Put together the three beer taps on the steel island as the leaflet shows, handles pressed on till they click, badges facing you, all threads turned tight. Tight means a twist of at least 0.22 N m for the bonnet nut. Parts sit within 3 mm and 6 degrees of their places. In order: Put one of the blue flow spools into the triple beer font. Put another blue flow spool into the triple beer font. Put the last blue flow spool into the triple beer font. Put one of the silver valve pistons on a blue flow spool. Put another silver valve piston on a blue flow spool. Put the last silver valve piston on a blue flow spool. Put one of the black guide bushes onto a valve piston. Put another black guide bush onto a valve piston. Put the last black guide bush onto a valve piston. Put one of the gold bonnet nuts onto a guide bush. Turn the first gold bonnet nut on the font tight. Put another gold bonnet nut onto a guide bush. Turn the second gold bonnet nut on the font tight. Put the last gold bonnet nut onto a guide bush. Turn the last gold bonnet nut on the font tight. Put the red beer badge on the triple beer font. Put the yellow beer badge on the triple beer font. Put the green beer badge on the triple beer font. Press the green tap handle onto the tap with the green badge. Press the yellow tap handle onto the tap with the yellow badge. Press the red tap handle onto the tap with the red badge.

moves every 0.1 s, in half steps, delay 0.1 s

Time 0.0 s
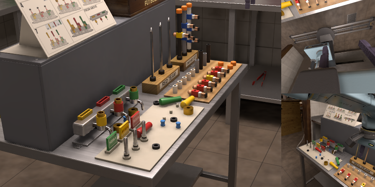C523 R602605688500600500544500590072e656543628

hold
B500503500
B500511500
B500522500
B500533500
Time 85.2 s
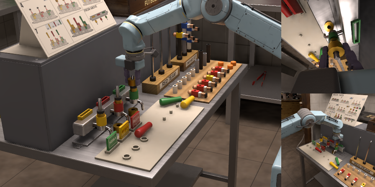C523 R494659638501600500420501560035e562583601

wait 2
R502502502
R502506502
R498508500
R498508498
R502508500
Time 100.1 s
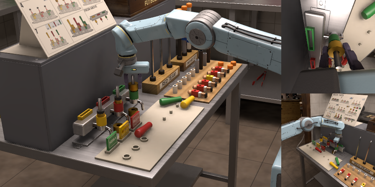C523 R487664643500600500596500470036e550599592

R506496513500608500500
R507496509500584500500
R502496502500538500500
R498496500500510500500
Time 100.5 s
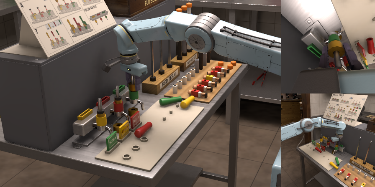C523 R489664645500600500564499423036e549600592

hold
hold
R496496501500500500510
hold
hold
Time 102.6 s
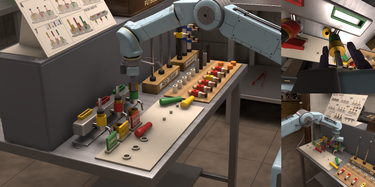C523 R492664636500600500473500596046e558584596

R516500511498392500500
R512500512500396500500
R510502514500398500500e526510537
R507502517498400500500e534526551
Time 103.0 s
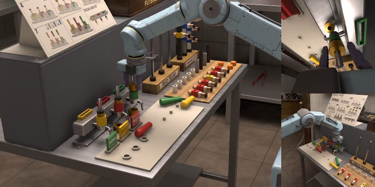C523 R495664639500600500412500547046e563585603

R502502521498396500500e532538552
R499500516500416500500e522534538
R499500508500460500500e511518518
hold
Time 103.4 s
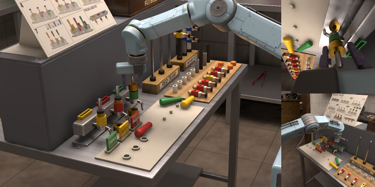C523 R496664642500600500401500484046e568591611

hold
hold
R498500498500502500480
R496500497
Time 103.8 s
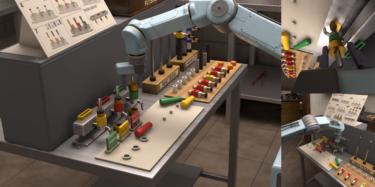C523 R496664642500600500401500484046e568591611

R498500500500500500500
R500500500500506500500
R499500494500544500500e489482480
R498500487500582500500e477468459
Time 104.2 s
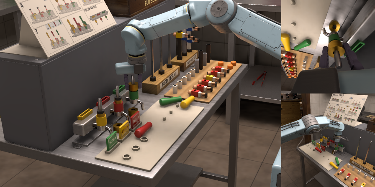C523 R496664641500600499400500497035e566590609

R496500485502600500500e467466447
R495500485502604500500e469476454
R490498488502604500500
R488498490500606500500
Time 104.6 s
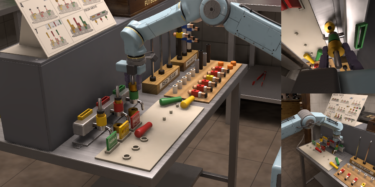C523 R494664638500600500426500567035e560585600

R485498491502606500500
R483498495502610500500
R482498497502612500500
R482498501502612500500
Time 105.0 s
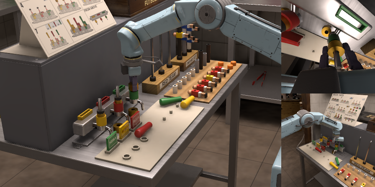C523 R491664637500600499498501600035e556586595

R481498505502612500500
R482498509502612500500
R484498511502612500500
R487498514502610500500
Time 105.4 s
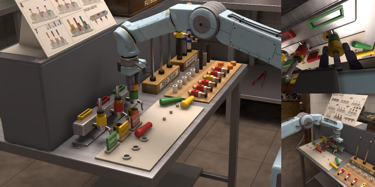C523 R488664638500600499573501568035e552592593

R489498516502612498500
R493498517502610498500
R497498518502610500500
R501496518502610500500
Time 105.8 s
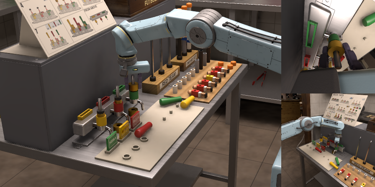C523 R487664642500600499600500491035e550598592

R503496517502610500500
R507496516502610500500
R506496511502584500500
R503496505500540500500
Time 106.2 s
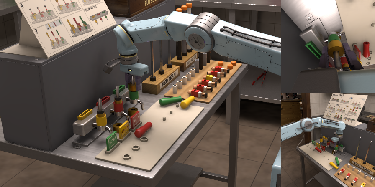C523 R488665645500600499566500425035e549600592

R500496502
hold
hold
R498496502500500500511
R497496504
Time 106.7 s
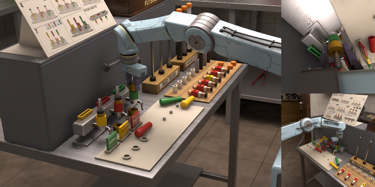C523 R488665645500600499563500422035e549600592

hold
R500504500500492498500
R495502495500456500500
R490500490500416500500
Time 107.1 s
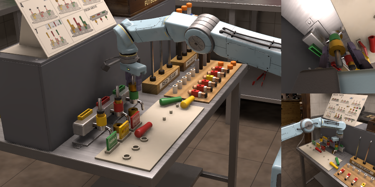C523 R488664645500600500568500427046e549601593

R492500486500396500500
R495500481500390500500
R498500479500388498500
R501500480500388498500
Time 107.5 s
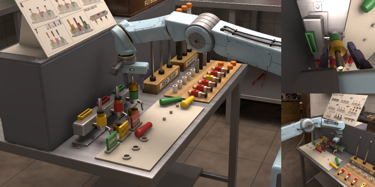C523 R486664642500600500600500495046e550598592

R505500483500388500500
R511498484500390500500
R515500486500388498500
R516500489500388498500
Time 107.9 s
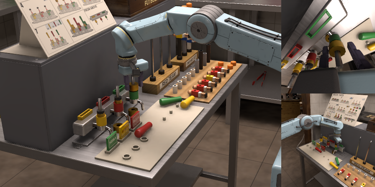C523 R488664638500600500571500571046e552591592

R517500493498388500500
R519498495498390500500
R520502499500388500500
R520500503500390500500
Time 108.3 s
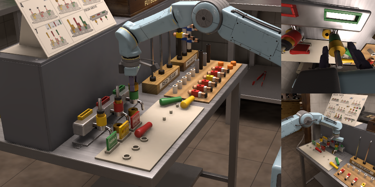C523 R492664636500600500494500600046e557585595

R519500509500392500500
R516500513500392500500
R512500512500396500500
R510502514498398498500e524514535
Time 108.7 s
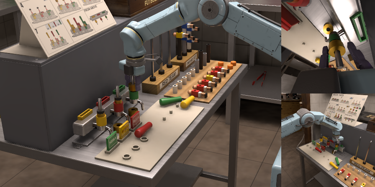C523 R495664638500600500423500564046e561583600

R507502516498398498500e532526550
R502502521498396500500e533538553
R499500516500420502500e524532539
R499502508500460500500e511518518
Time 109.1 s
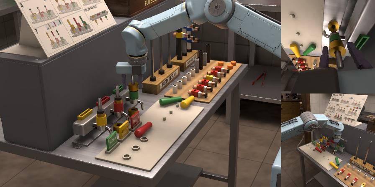C523 R496664642500600499400500494046e567590610

hold
hold
hold
R498500498500502500480
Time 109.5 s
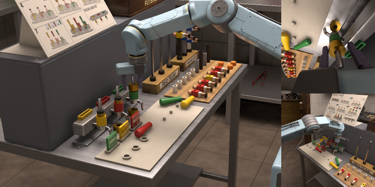C523 R496664642500600500401500484046e568591611

R496500497
hold
R500500500500506500500
R499500494500542500500e490482478
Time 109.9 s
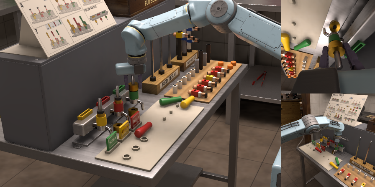C523 R496664642500600500401500485036e567591610

R500500488500584500500e475468459
R496500485502602500500e467466447
R494498487502604500500e468474450
R492498488502602500500e474488463
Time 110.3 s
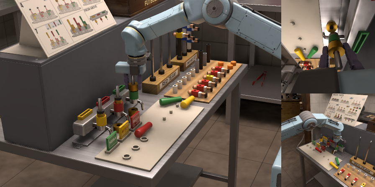C523 R495664639500600499410500543036e561585601

R488498490502606500500
R485498493502608500500
R485496495502610500500
R482496499502612500500
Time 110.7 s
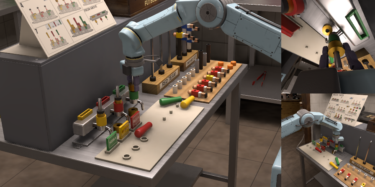C523 R493665637500600499468501595036e556585595

R481496503502614500500
R483496505502608500500
R484496507502602500500
R488496508502584498500
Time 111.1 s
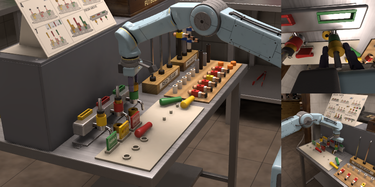C523 R489665637500600499548501588036e552590592

R492496509502562498500
R495496507502544500500
R495496507502540500500
R497496508502540498500
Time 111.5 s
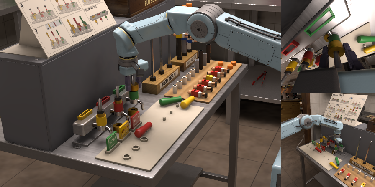C523 R488665639500600499582501558036e551593591

R497496508502540498500
R497496508502542498500
R500500500500500500500
hold
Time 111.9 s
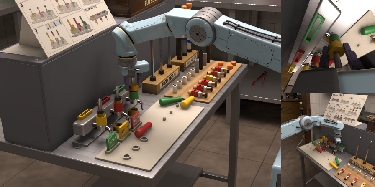C523 R487665640500600499594500534036e550595591

hold
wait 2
R500500498500498500500
R500500500500506500500
R500500500500514500500
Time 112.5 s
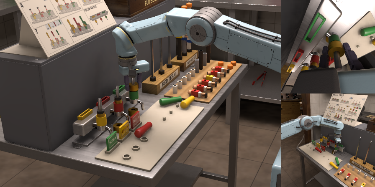C523 R487665640500600499591501541036e550595591

R500500500500514500500
hold
hold
R500500500500504500536
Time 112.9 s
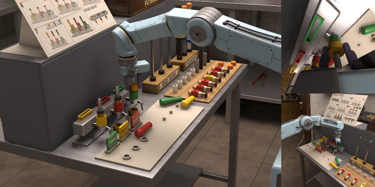C523 R487665640500600500593501536036e550595591

hold
hold
hold
hold
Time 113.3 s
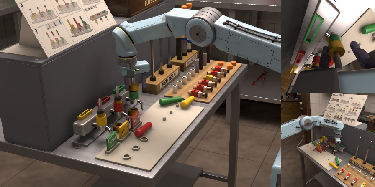C523 R487665640500600499594501534067e550595591

hold
R500498500
R498484500
R498466500
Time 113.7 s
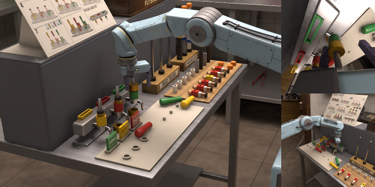C523 R487664640500600500594501534072e550595591

R498446498502498500500
R501438496506494499500
R507456493518484499500
R512484490528474501500
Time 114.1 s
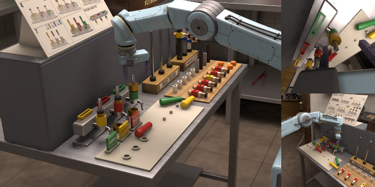C523 R487653639500600506592498540072e551586587

R511498484534466502500
R511506484540462501500
R513510482544458502500
R513514482546458502500
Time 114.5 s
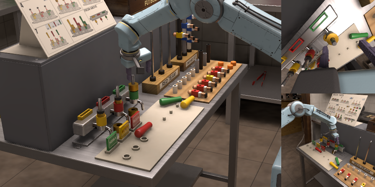C523 R490654636493594534577484561072e552570574

R511520482546458502500
R510536479546458502500
R509552481540462501500
R504576489526476501500
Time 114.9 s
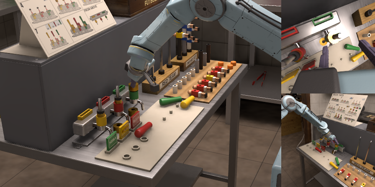C523 R492661631477579557557463573072e547570556

R498586498512490500500
R494568509
R494544511
R497518508
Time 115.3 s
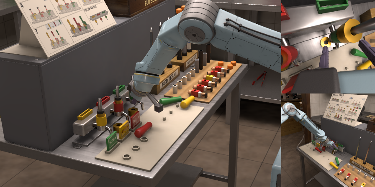C523 R492676632475576560553459574072e540582553

hold
hold
hold
R500502502
R499504504
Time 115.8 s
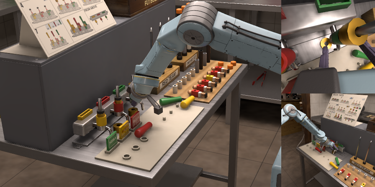C523 R492676633475576560554459574072e540583553

R499508508
R499510508
R499510508
R497508506
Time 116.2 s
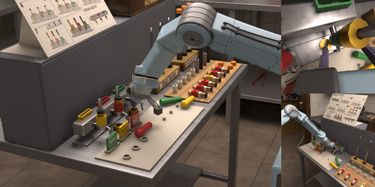C523 R491678634475576560554459574072e539585555

R497508508
R497508508
R497508506
R497508506
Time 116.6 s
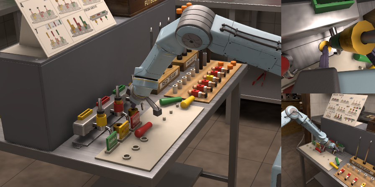C523 R491680636475576560554459574072e539586556

R497510506
R497510506
R499508504
R500506502
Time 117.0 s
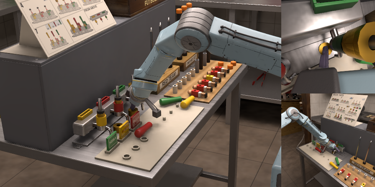C523 R490682637475576560554459574072e538588557

R500506500
R500500500
hold
hold
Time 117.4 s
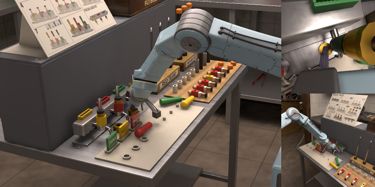C523 R490682637475576560554459574072e538588557

hold
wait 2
R499500492498496500500
R498500486496492499500
R499500482494488501500
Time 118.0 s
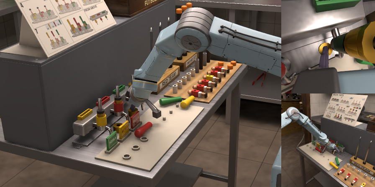C523 R490682635473577559551460576072e539587558

R499502480494484501500
R501500480494484499500
R499500480494484499500
R499500482494486501500
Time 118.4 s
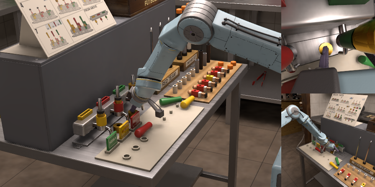C523 R490682631467579552542464583072e542582561

R501496484496490501500
R507488485498494500500
R511478484
R511472484
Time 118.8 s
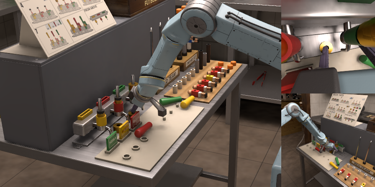C523 R491679627464580548538465586072e544577561

R511474486
R508484491
hold
hold
